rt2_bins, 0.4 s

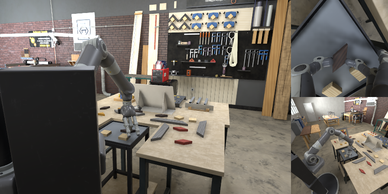R 612 -270 19, -5 -1 -100, -98 -17 5, 32, tips 0 -29 158, 30 115 164, 0 26 160, -30 115 164. Base. Camera -585 -112 543, 95 -22 -24, -22 -97 1

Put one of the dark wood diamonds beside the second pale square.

0 128 128 128 128 128 128 188 128 124 129 128 130 127 128 133 129 128 130 127 128 128 128
